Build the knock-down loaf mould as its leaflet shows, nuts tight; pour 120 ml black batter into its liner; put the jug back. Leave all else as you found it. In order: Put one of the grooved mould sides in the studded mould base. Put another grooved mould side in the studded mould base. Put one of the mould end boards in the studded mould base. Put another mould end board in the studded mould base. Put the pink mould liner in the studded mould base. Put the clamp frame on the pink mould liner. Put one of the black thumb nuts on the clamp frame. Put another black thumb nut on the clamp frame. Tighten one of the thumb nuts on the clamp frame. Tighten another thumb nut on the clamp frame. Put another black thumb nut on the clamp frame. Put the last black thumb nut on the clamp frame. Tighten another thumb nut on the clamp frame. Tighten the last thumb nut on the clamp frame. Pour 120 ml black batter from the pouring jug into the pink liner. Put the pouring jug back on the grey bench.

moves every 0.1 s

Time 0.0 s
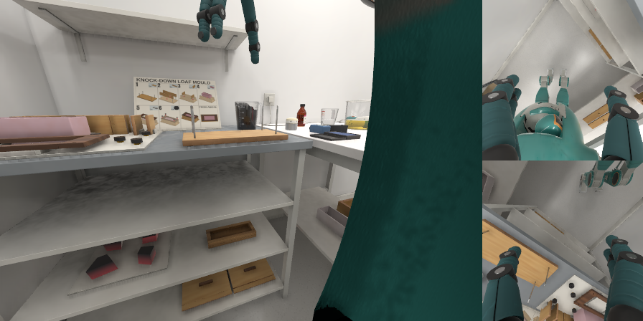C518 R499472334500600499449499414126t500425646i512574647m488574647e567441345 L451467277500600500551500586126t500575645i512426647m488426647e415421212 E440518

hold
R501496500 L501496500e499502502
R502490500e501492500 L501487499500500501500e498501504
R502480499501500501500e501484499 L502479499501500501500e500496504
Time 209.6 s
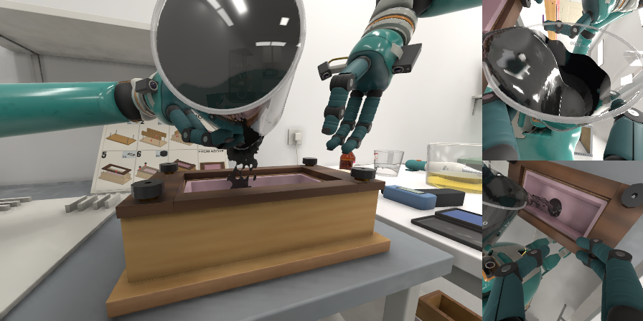C509 R533498309454587483564546562040t500471646i512529646m488528646e614457266 L497484298582502443508401507106t500564645i512440646m488442646e391495286 E507509

hold
L500498501498500501500
hold
hold
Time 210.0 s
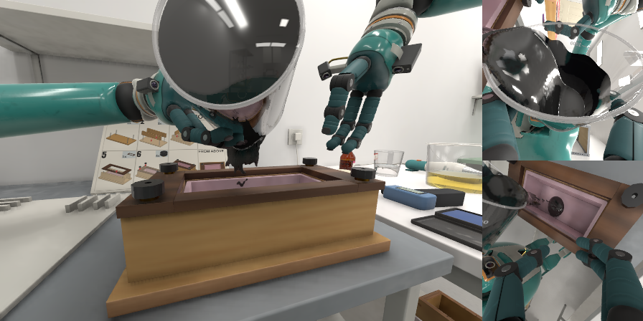C509 R533498309454587483564546562040t500471646i512529646m488528646e614457266 L497484299582502443509401509106t500564645i512440646m488442646e391495286 E507509

hold
hold
hold
hold
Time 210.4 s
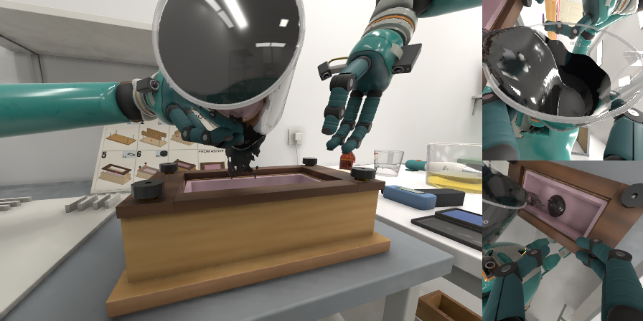C509 R533498309454587483564546562040t500471646i512529646m488528646e614457266 L497484299582502443509401509106t500564645i512440646m488442646e391495286 E507509

hold
hold
hold
hold
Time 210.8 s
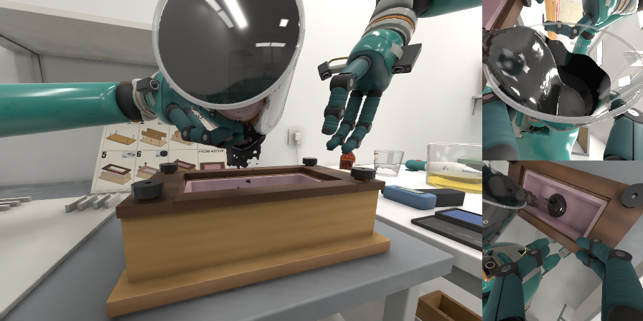C509 R533498309454587483564546562040t500471646i512529646m488528646e614457266 L497484299582502443509401509106t500564645i512440646m488442646e391495286 E507509

hold
hold
hold
hold
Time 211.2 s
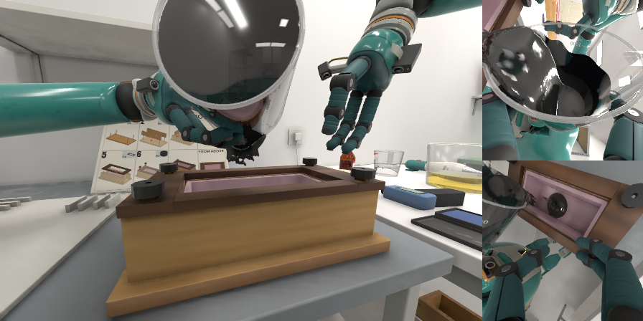C509 R533498309454587483564546562040t500471646i512529646m488528646e614457266 L497484299582502443509401509106t500564645i512440646m488442646e391495286 E507509

hold
hold
hold
hold
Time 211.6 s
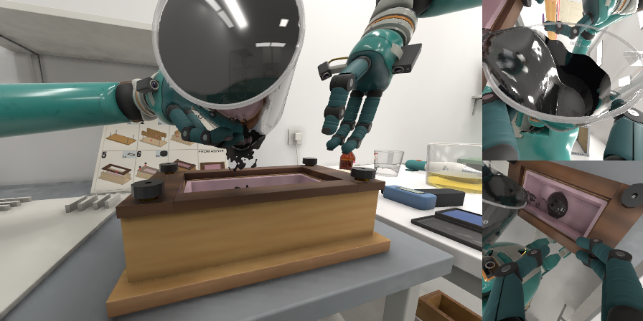C509 R533498309454587483564546562040t500471646i512529646m488528646e614457266 L497484299582502443509401509106t500564645i512440646m488442646e391495286 E507509

hold
hold
hold
hold
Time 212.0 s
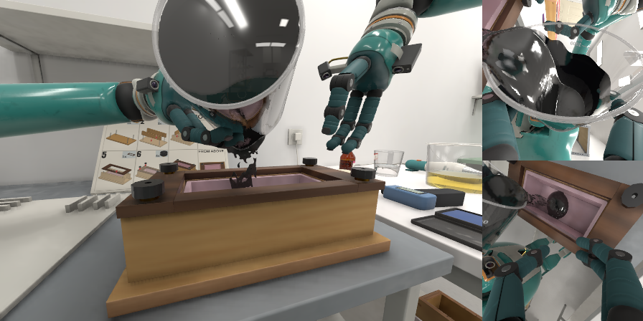C509 R533498309454587483564546562040t500471646i512529646m488528646e614457266 L497484299582502443509401509106t500564645i512440646m488442646e391495286 E507509

hold
hold
hold
hold
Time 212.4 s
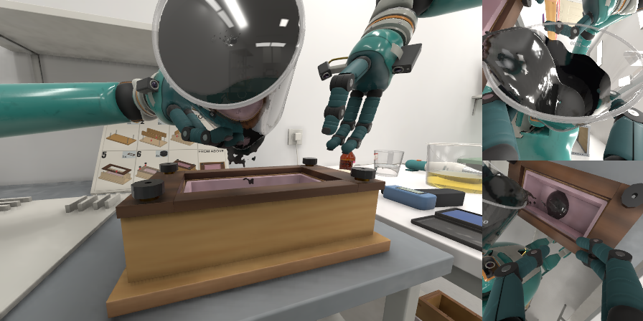C509 R533498309454587483564546562040t500471646i512529646m488528646e614457266 L497484299582502443509401509106t500564645i512440646m488442646e391495286 E507509

hold
hold
hold
hold
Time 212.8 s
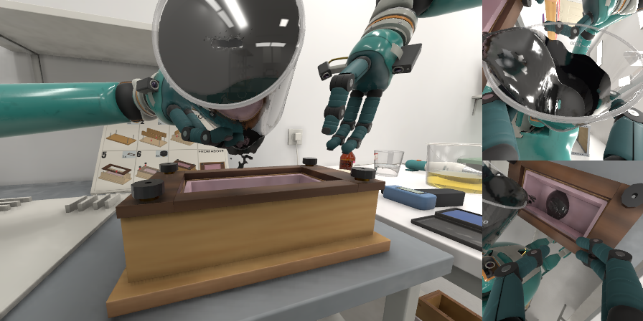C509 R533498309454587483564546562040t500471646i512529646m488528646e614457266 L497484299582502443509401509106t500564645i512440646m488442646e391495286 E507509

hold
hold
hold
hold
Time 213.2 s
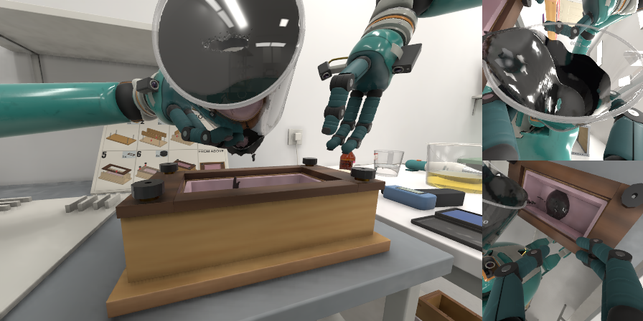C509 R533498309454587483564546562040t500471646i512529646m488528646e614457266 L497484299582502443509401509106t500564645i512440646m488442646e391495286 E507509

hold
hold
hold
hold
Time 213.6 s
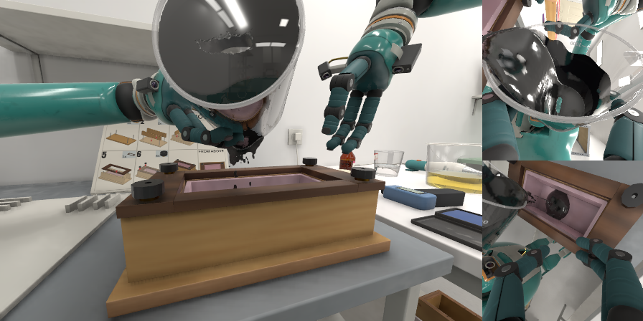C509 R533498309454587483564546562040t500471646i512529646m488528646e614457267 L497484299582502443509401509106t500564645i512440646m488442646e391495286 E507509

hold
hold
hold
hold
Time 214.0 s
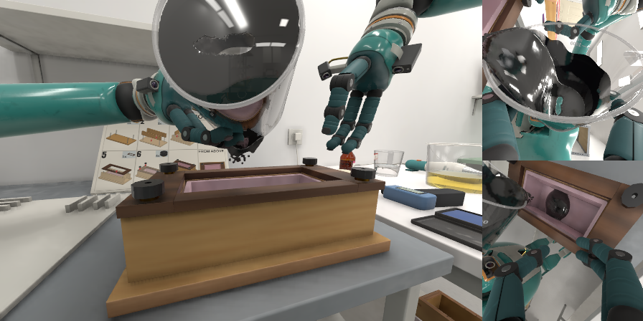C509 R533498309454587483564546562040t500471646i512529646m488528646e614457267 L497484299582502443509401509106t500564645i512440646m488442646e391495286 E507509

hold
hold
hold
hold
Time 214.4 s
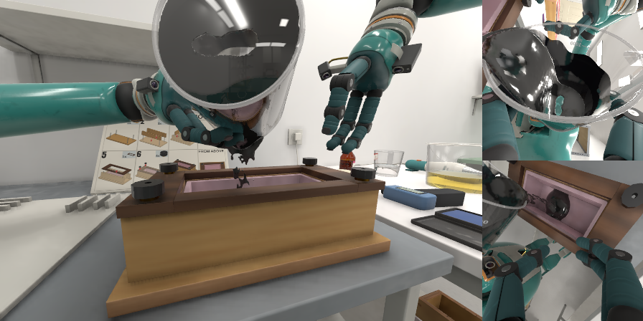C509 R533498309454587483564546562040t500471646i512529646m488528646e614457267 L497484299582502443509401509106t500564645i512440646m488442646e391495286 E507509

hold
hold
hold
hold
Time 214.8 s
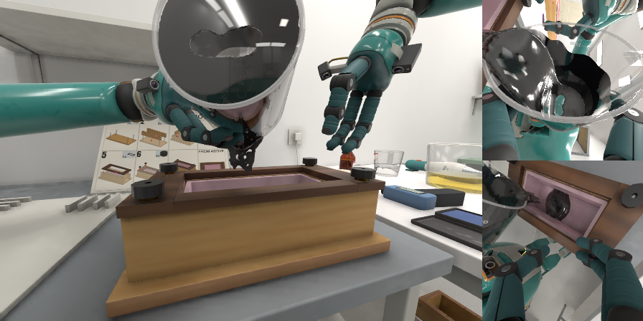C509 R533498309454587483564546562040t500471646i512529646m488528646e614457267 L497484299582502443509401509106t500564645i512440646m488442646e391495286 E507509

hold
hold
hold
hold
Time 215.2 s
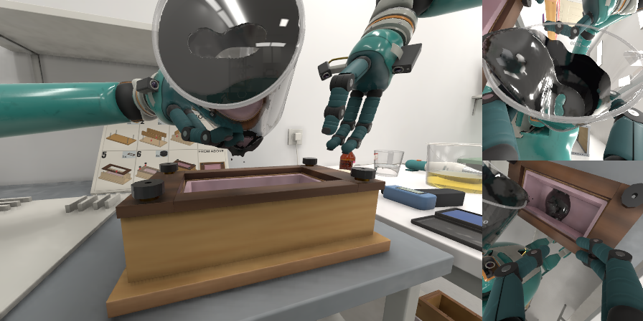C509 R533498309454587483564546562040t500471646i512529646m488528646e614457267 L497484299582502443509401509106t500564645i512440646m488442646e391495286 E507509

hold
L499504494509500499500
L499509489518500498500
L498509487521500498500
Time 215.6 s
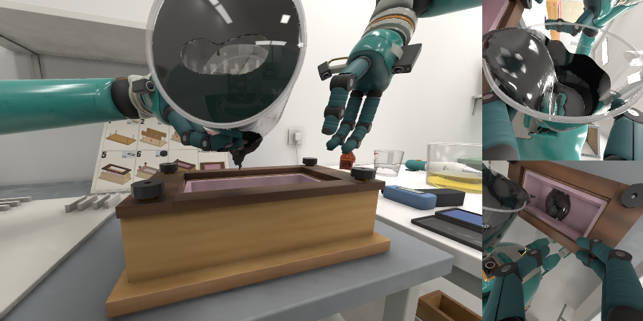C509 R533498309454587483564546562040t500471646i512529646m488528646e614457266 L497486296582508444507400496106t500564645i512440646m488442646e390495285 E507509

L498508487521500498500
L499505488521500498500
L499502490521500498500e491490496
L499498492521501498500e492487497
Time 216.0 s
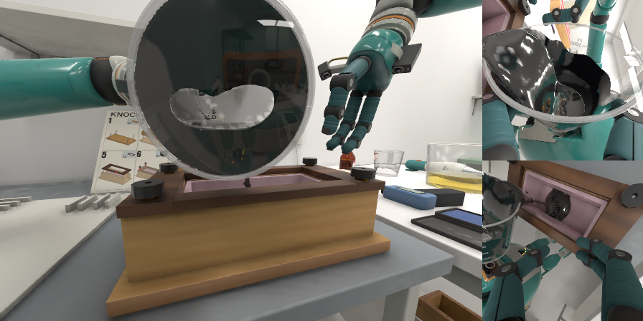C509 R533497309454587483564546562040t500471646i512529646m488528646e614457267 L496488292583523449504406465106t500564645i512440646m488442646e386492283 E507509

L499494493521501498500
L499491494522500498500
L499493495520500498500
L499494497512500498500
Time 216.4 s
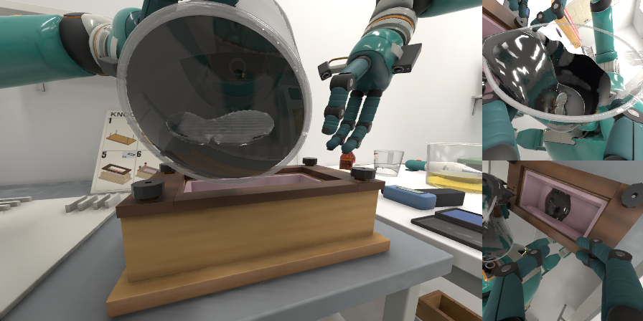C509 R533497309454587483564546562040t500471646i512529646m488528646e614457267 L496487289583534457502420440106t500564645i512440646m488442646e383487281 E507509

hold
L500499500500500500500
hold
hold
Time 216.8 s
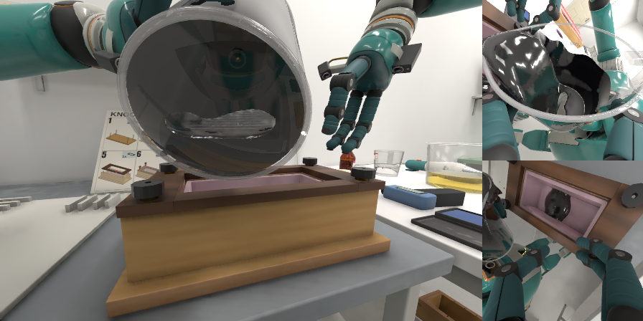C509 R533497309454587483564546562040t500471646i512529646m488528646e614457267 L496486289584536459501424435106t500564645i512440646m488442646e382486281 E507509

hold
hold
hold
hold
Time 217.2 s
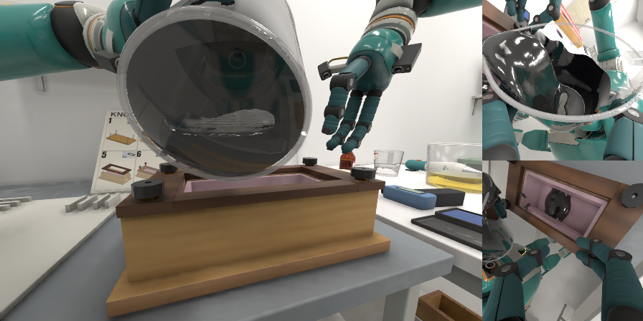C509 R533497309454587483564546562040t500471646i512529646m488528646e614457267 L496486289584536459501424435106t500564645i512440646m488442646e382486281 E507509

hold
hold
hold
hold
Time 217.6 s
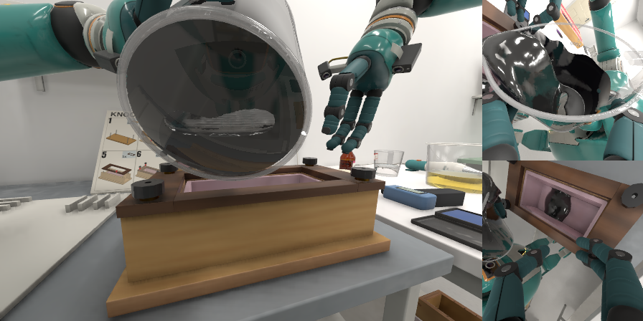C509 R533497309454587483564546562040t500471646i512529646m488528646e614457267 L496486289584536459501424435106t500564645i512440646m488442646e382486281 E507509

hold
hold
L500503502493500501500
L501505504485500501500
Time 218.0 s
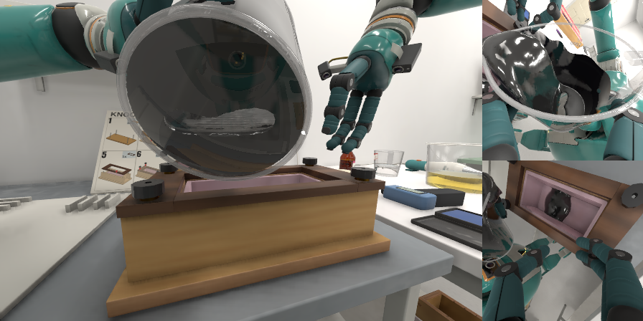C509 R533497309454587483564546562040t500471646i512529646m488528646e614457267 L496486289584535458501422438106t500564645i512440646m488442646e383487281 E507509

L501506505482500501500
L501506505482500502500
L501504506482500502500
L501501507482500502500
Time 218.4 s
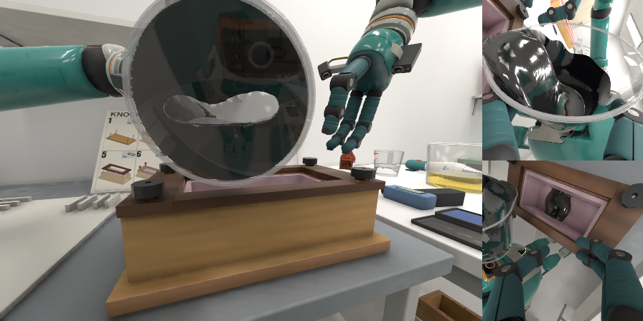C509 R533497309454587483564546562040t500471646i512529646m488528646e614457267 L496488291583524449503408461106t500564645i512440646m488442646e386492283 E507509

L501499507482500502500e505504504
L501497508483500502500
L500495507486500501500
L500494506488499501500
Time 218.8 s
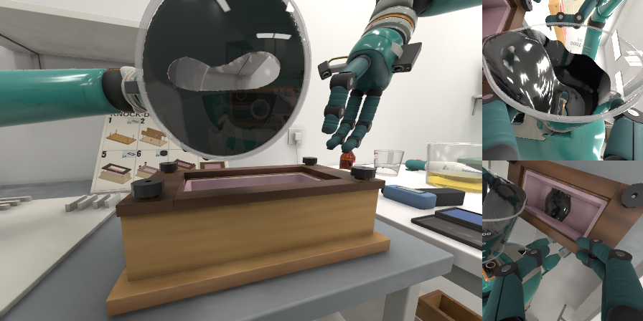C509 R533497309454587483564546562040t500471646i512529646m488528646e614457267 L497487294582513444506401485106t500564645i512440646m488442646e388493285 E507509

L501495505490499501500
L501495505491500501500
L501496504493500500500
L500497503495500500500
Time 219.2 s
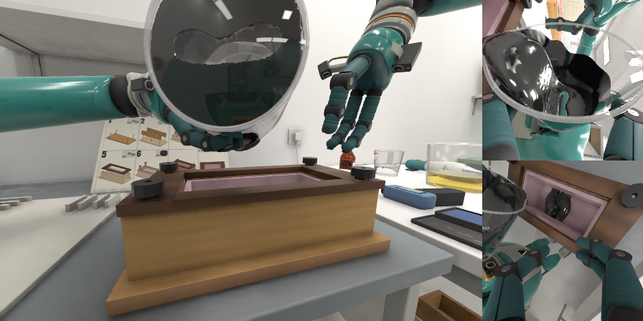C509 R533497309454587483564546562040t500471646i512529646m488528646e614457267 L497485296582507443507400499106t500564645i512440646m488442646e390494285 E507509

L500498502497500500500
L500498502497500500500
L501497502496500500500
L501497502496500501500
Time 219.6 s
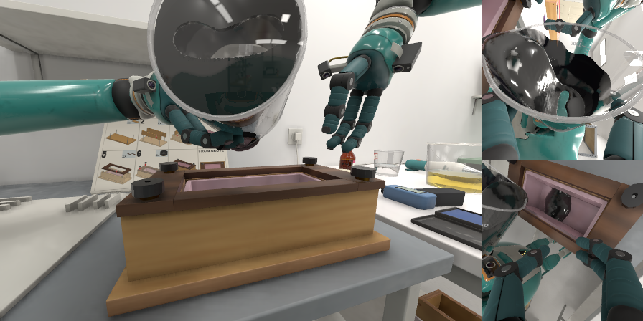C509 R533497309454587483564546562040t500471646i512529646m488528646e614457267 L497484297582504443508400504106t500564645i512440646m488442646e390495286 E507509

L500498502497500501500
L500498502497500500500
hold
hold
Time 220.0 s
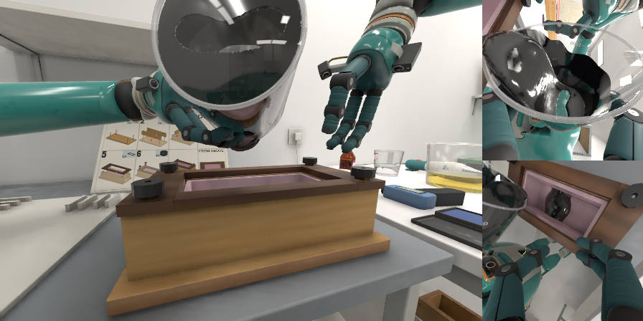C509 R533497309454587483564546562040t500471646i512529646m488528646e614457267 L497483298582502443508401508106t500564645i512440646m488442646e391495286 E507509

hold
hold
hold
hold
